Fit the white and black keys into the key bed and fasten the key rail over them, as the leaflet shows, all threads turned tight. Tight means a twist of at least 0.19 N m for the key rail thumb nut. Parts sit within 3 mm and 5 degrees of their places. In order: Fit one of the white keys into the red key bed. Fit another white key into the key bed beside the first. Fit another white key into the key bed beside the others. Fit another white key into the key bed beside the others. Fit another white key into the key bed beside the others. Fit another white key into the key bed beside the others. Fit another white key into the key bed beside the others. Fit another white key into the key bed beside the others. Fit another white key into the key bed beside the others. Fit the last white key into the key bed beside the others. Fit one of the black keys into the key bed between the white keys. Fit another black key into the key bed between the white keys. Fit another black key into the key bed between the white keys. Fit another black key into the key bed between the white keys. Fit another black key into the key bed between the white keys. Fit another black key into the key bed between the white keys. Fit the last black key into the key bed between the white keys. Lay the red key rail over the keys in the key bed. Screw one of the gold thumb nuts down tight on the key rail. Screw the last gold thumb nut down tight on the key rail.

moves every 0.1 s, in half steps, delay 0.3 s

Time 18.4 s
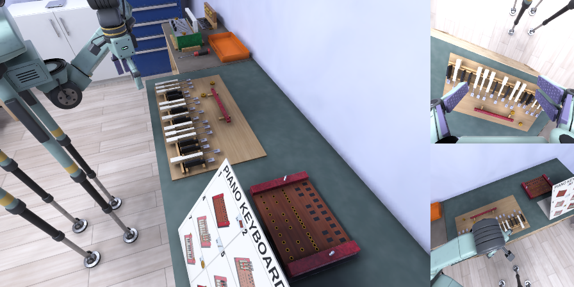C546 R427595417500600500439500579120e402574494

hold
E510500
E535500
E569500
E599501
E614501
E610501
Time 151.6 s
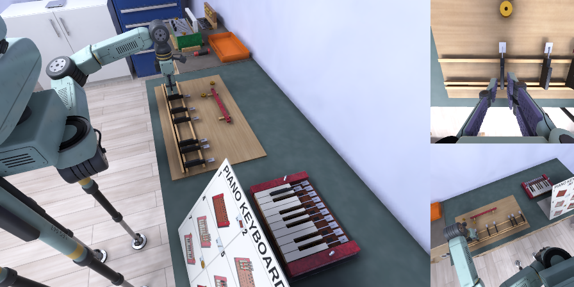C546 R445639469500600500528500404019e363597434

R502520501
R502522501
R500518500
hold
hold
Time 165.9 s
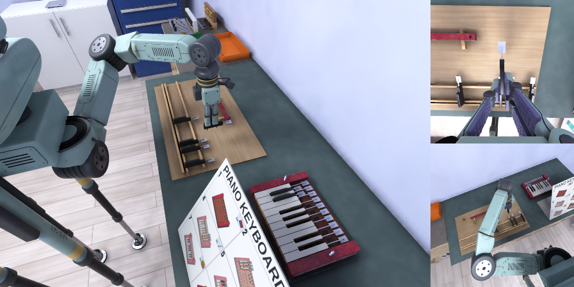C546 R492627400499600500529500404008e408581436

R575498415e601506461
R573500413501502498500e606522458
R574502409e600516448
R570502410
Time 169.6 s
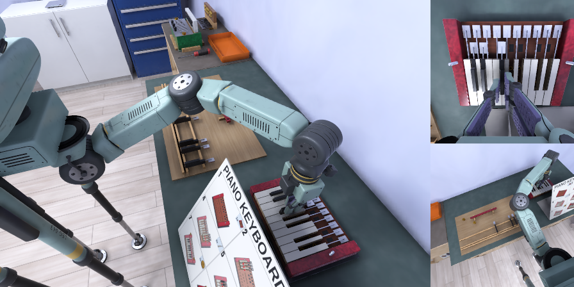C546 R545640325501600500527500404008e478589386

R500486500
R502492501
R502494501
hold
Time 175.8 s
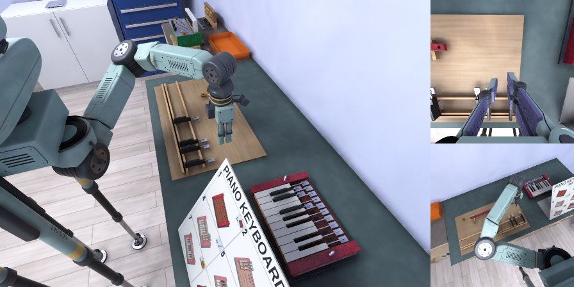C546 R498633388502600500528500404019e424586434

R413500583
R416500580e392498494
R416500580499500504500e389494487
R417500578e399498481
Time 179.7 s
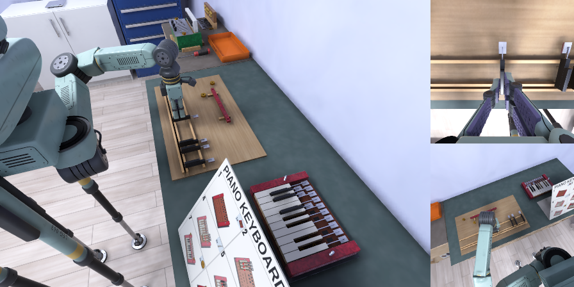C546 R457639429500600500527500404008e368594435

R583494422
R587500417
R582502418e604492507
R584500420e612508508
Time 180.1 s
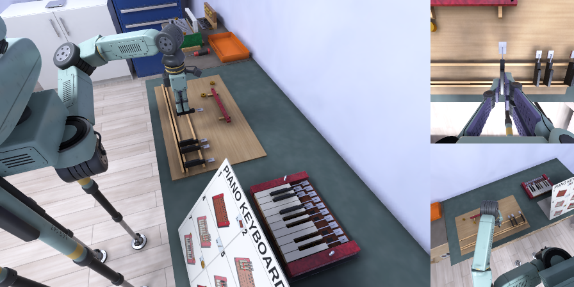C546 R465627420500600500527500404008e378585435

R586502419e615502498
R584502418e611492484
R584500418e615510483
R584500420e613514477
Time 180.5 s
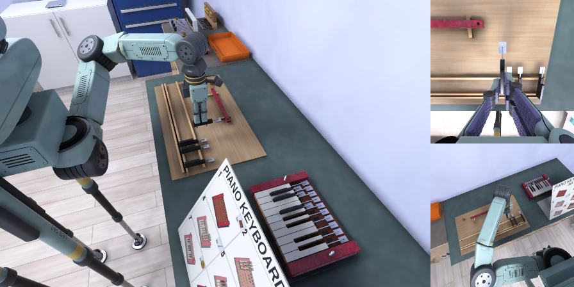C546 R483627404499600500527500404008e401582437

R584502420e606500464
R583500416e601490452
R581498413
R578500412
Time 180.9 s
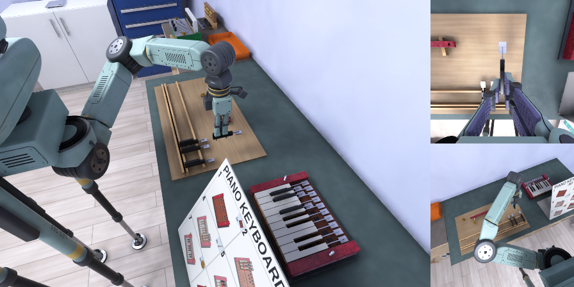C546 R500627387499600500527500404008e425583433

R574500409
R571500406
R566500402
R559500403
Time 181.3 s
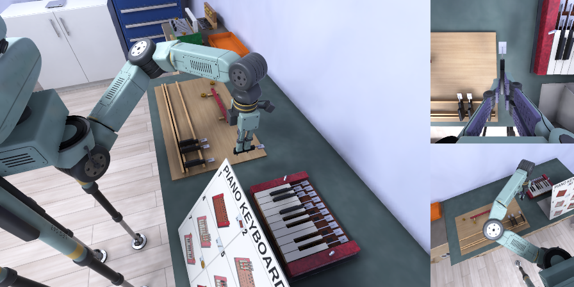C546 R517627369499600500527500404008e445581422

R559500398
R558500400501498498500
R556502402
R552504407
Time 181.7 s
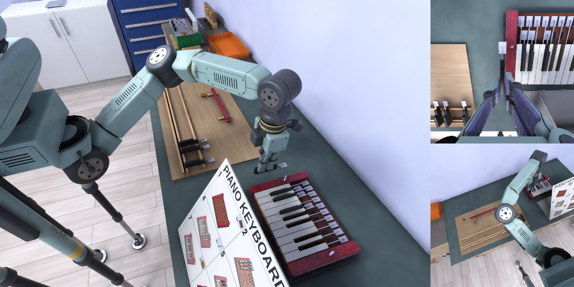C546 R530627349499600500527500404008e462580406

R543514425
R529522450
R518526474
R507524490
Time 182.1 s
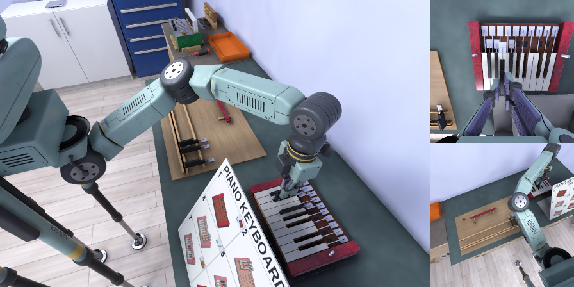C546 R542628328499600500528501404008e475582386

R503520497
R502514501
R501508502
R499504502
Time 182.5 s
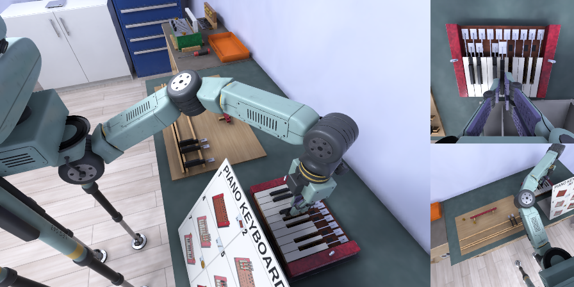C546 R546632321499600500528500404008e479585379

R500502500
hold
hold
hold
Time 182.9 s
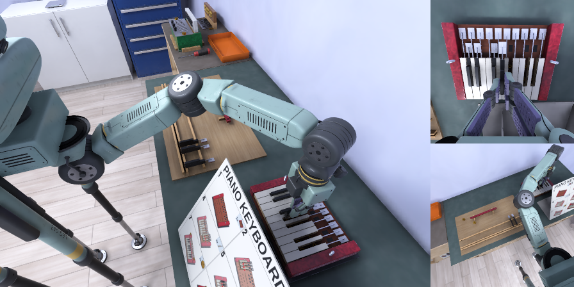C546 R546634321500600500528500404008e479586380

R500510500
R499518502
R499526502
R500526500
R498522499
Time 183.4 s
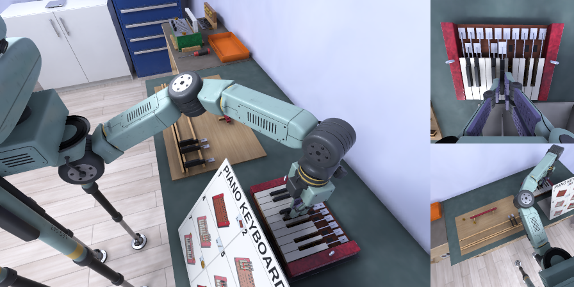C546 R546635321500600500528500404008e479586380

R500516500
hold
hold
hold
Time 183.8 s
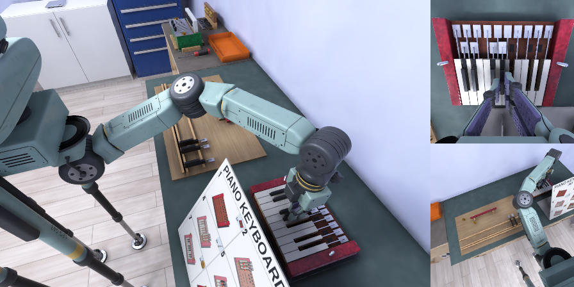C546 R546640321500600500528500404008e479588381

R500500500500500500511
hold
hold
hold
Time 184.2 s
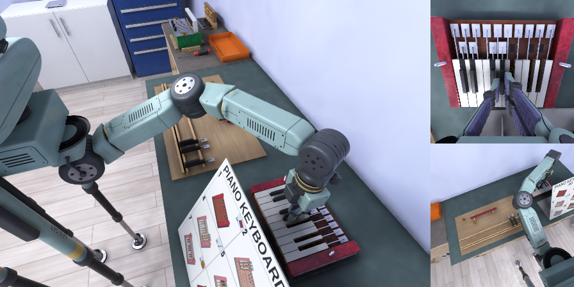C546 R546641321500600500528500404008e480588381

R500498500
R499482502
R495464509
R479458536
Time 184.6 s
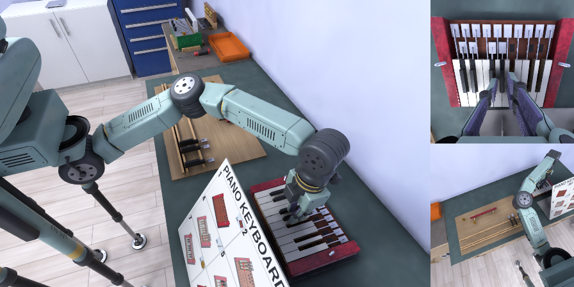C546 R546641321500600500528500404019e480588381

R462468568
R450482594
R446492601
R444500600
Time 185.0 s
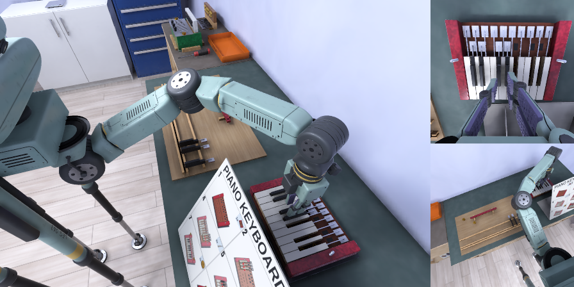C546 R543635325500600500528500404019e478585383

R441500602
R438500601e429506586
R430500596e433530587
R424502588e429532581
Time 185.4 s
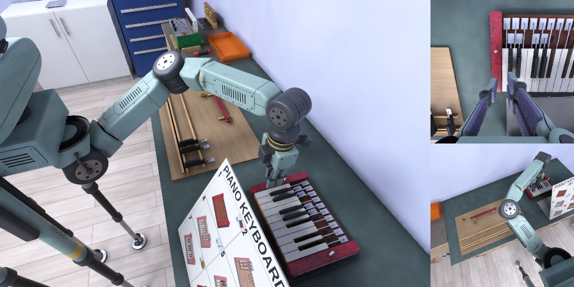C546 R532633346500600500528500404019e466582402

R419502585e418520574
R409500578
R405500568499502502500
R401502561
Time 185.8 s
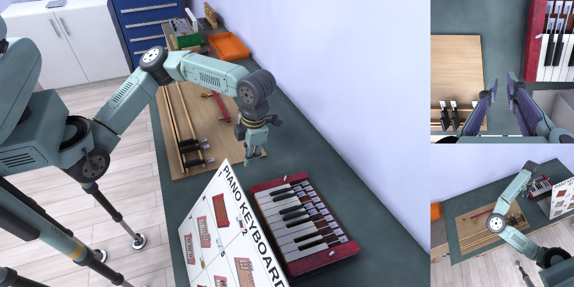C546 R518633365501600500528500404019e451586420

R397500560
R396500555e386500534
R395500555
R397500553
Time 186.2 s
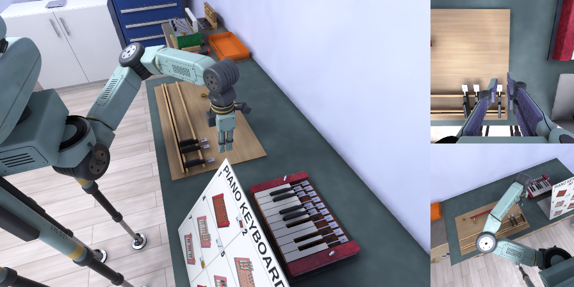C546 R498633379501600500527499404019e430588433

R402502551
R422508540
R442516529
R468520518
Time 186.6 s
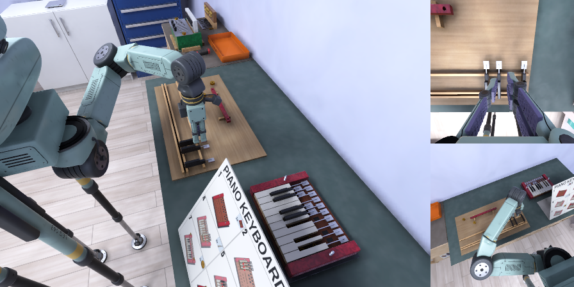C546 R477633390501600500527499404019e406590439

R485522510
R495518503
R498514501
R500508500
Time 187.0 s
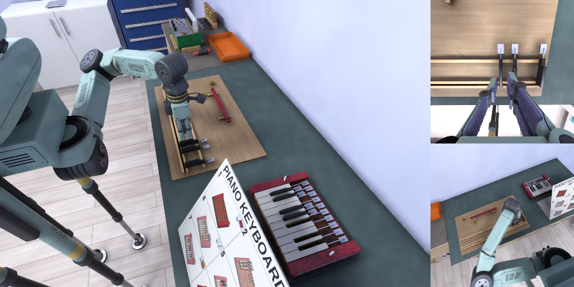C546 R467636395500600500527499404019e391595441

R500504500
R500502500
hold
hold
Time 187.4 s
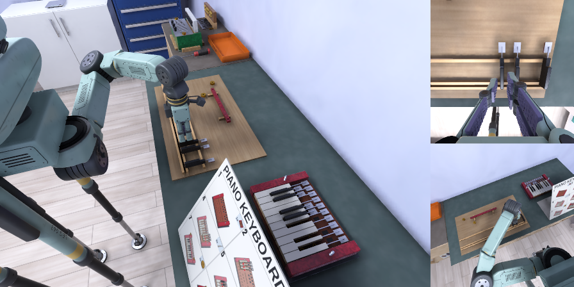C546 R466639396500600500527500404019e390596441

R500512500
R499522502500502500500
R499524502
R499518502
hold
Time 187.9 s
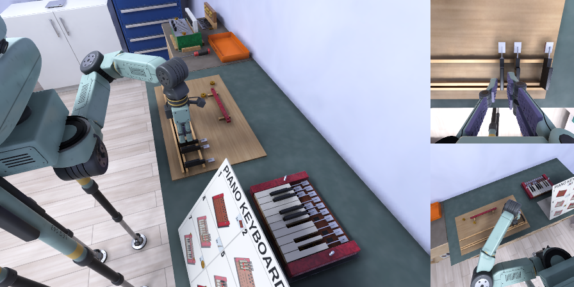C546 R466640396500600500527500404019e390597441

hold
hold
R501500498500500500481
hold
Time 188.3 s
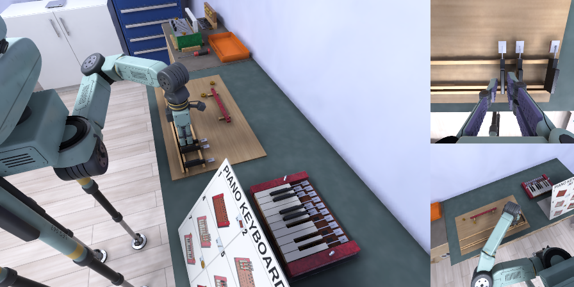C546 R466644396500600500527500404019e390599442

hold
hold
hold
hold
hold
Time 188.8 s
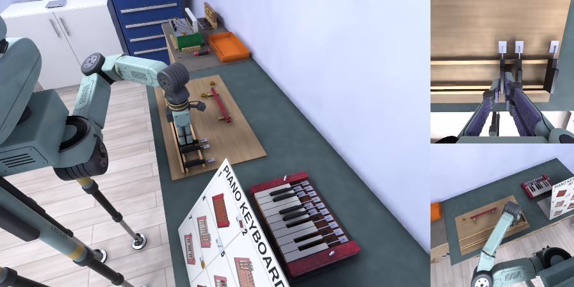C546 R466644396500600500527500404009e390599442

hold
R500490500
R500470500
R505444497
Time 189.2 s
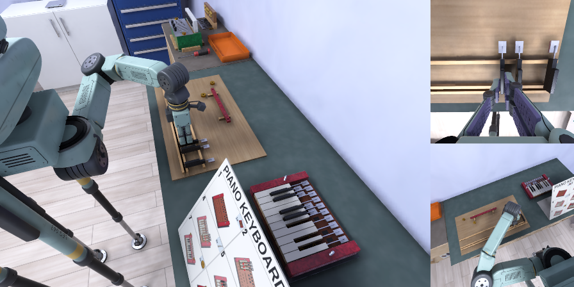C546 R466644396500600500527500404008e390599442

R517420492
R542428479
R574456461
R596488449
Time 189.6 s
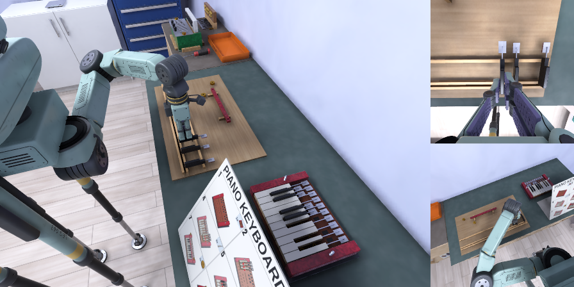C546 R467636395500600500527500404008e390596441

R604500445
R605500445501498498500
R606500443
R604500443
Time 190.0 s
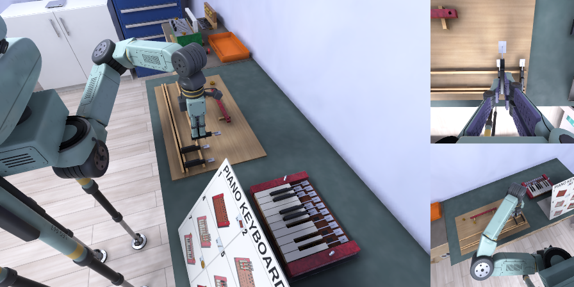C546 R482627387499600500527500404008e407586438

R600502442
R596502436e600500448
R594502427
R589502417
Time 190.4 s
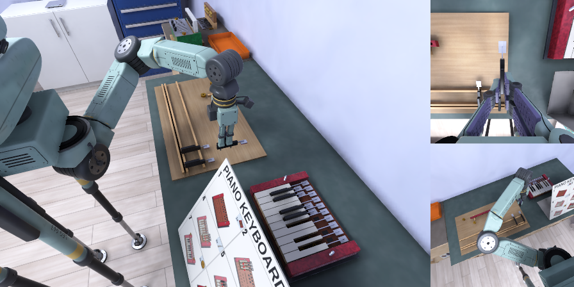C546 R504627376499600500527500404008e430581430

R579502413
R571500406
R565502398
R557502398
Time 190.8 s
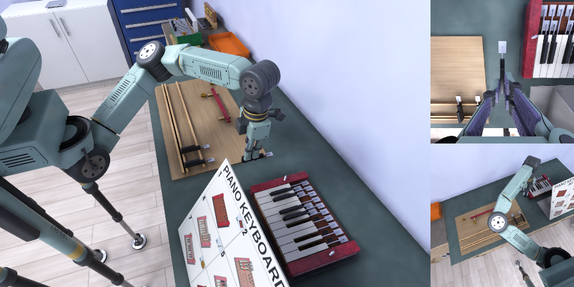C546 R522627360499600500527500404008e451581418

R555502397
R555502395
R555502397501498498500
R547508410
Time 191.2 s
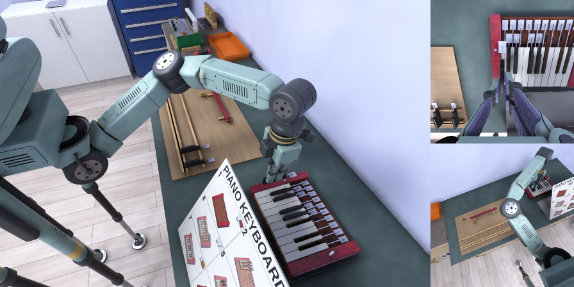C546 R535627340499600500527500404008e466581400

R534520433
R523530457
R512532479
R506524493
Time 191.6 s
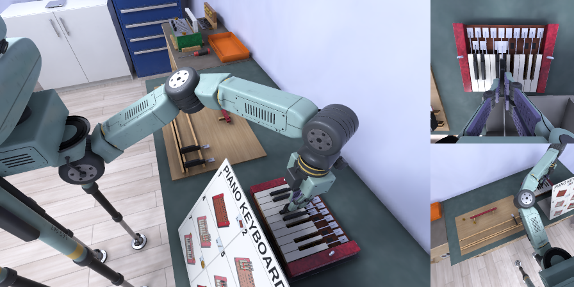C546 R545628320499600500528501404008e478583380

R502516499
R500510500
R500508500
hold
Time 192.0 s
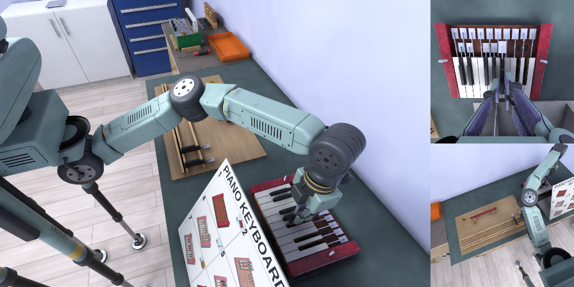C546 R547633316500600500528500404008e480586375

hold
hold
R499510502
R498518501
R498526501
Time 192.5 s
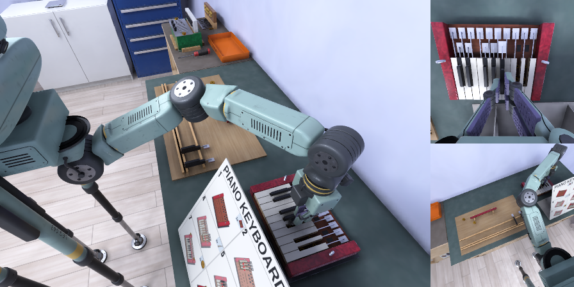C546 R548635316500600500528500404008e481586375

R500524500
R500520500
R500516500
hold
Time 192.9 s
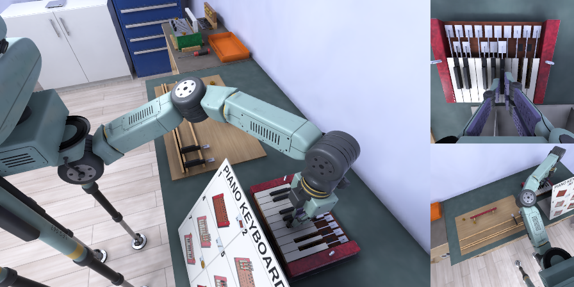C546 R547639316500600500528500404008e481588376

hold
hold
hold
hold
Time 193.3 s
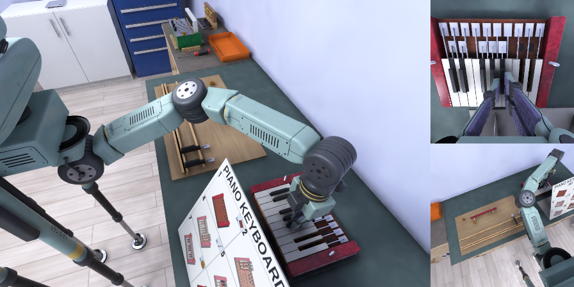C546 R547641316500600500528500404008e481589377

hold
hold
R499500502
hold
hold
R499500502500500500511
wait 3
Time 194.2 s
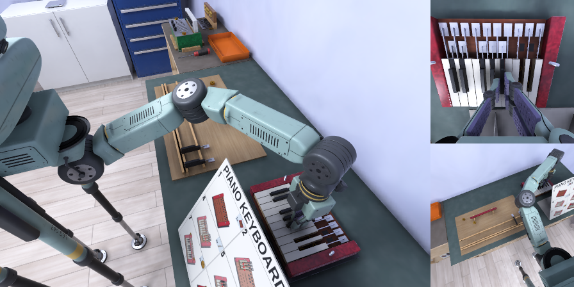C546 R547641316500600500528500404008e481589377

hold
hold
R500492500
R499474502
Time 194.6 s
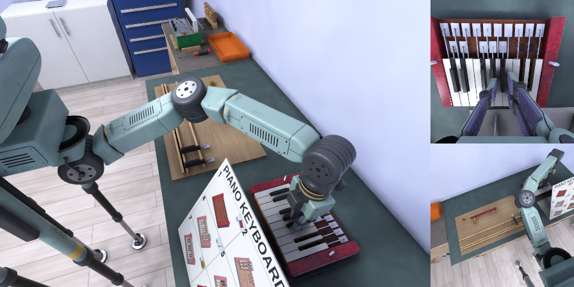C546 R547641316500600500528500404019e481589377

R490460520
R472460552
R458474581
R451488596
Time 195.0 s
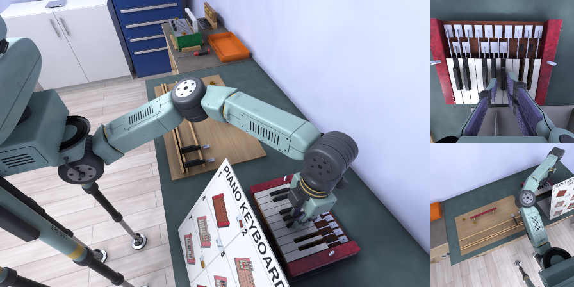C546 R547638317500600500528500404019e481588377

R448498600
R447500603
R446500601
R442500600
